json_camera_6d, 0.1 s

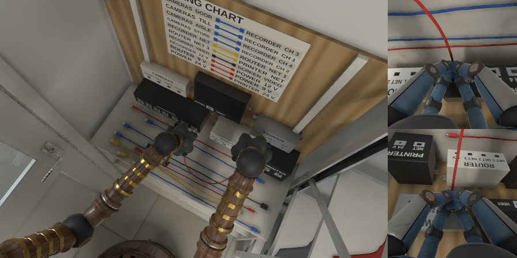R 214 68 1066, 20 -9 98, -39 -92 0, 0, tips 0 -9 180, 9 0 180, 1 10 180, -8 1 181. L -24 35 1245, 25 -5 97, -93 26 26, 0, tips 0 9 180, 8 0 181, -1 -9 181, -10 0 181. Base. Camera 1264, 0 -37 -93
{"right": {"position": [0.214, 0.068, 1.066], "rotation": [-0.898, 0.383, 0.217, -0.393, -0.920, -0.004], "gripper": 0.000, "thumb": [0.000, -0.009, 0.180], "index": [0.009, 0.000, 0.180], "middle": [0.001, 0.010, 0.180], "ring": [-0.008, 0.001, 0.181]}, "left": {"position": [-0.024, 0.035, 1.245], "rotation": [0.267, 0.964, -0.018, -0.930, 0.263, 0.259], "gripper": 0.000, "thumb": [0.000, 0.009, 0.180], "index": [0.008, 0.000, 0.181], "middle": [-0.001, -0.009, 0.181], "ring": [-0.010, 0.000, 0.181]}, "base": [0.000, 0.000, 0.000]}

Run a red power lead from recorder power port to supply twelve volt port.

{"right": {"position": [0.214, 0.068, 1.066], "rotation": [-0.898, 0.383, 0.217, -0.393, -0.920, -0.003], "gripper": 0.000, "thumb": [0.000, 0.024, 0.155], "index": [-0.037, 0.000, 0.140], "middle": [0.000, -0.037, 0.140], "ring": [0.041, 0.000, 0.140]}, "left": {"position": [-0.020, 0.030, 1.247], "rotation": [0.271, 0.962, -0.013, -0.929, 0.265, 0.257], "gripper": 0.000, "thumb": [0.000, -0.024, 0.155], "index": [-0.039, -0.001, 0.140], "middle": [0.000, 0.038, 0.140], "ring": [0.037, 0.000, 0.140]}, "base": [0.000, 0.000, 0.000]}
